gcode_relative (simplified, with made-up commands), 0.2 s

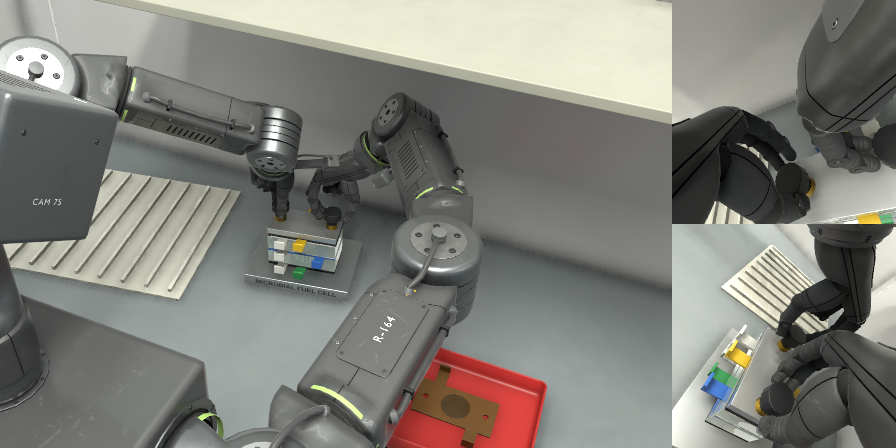R 629 -45 921, -1 0 -100, -4 100 0, 28, tips 12 19 105, 20 59 105, 5 60 106, -8 34 54, -18 32 49. L 617 39 924, 0 -1 -100, -87 -50 0, 29, tips 12 -17 104, 20 -59 105, 5 -59 105, -8 -34 55, -18 -33 49. Base. Camera -169 -349 1575, 74 27 -62, 38 -92 4

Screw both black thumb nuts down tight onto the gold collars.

T1 G91 G1 X0.1 Y0.3 Z0.3 A0.2 B-0.2 C1.2 S28.2
T1 M100 (little) -0.4 -0.3 0.9
T2 G91 G1 X0.0 Y0.0 Z0.0 A0.0 B0.1 C0.9 S28.2
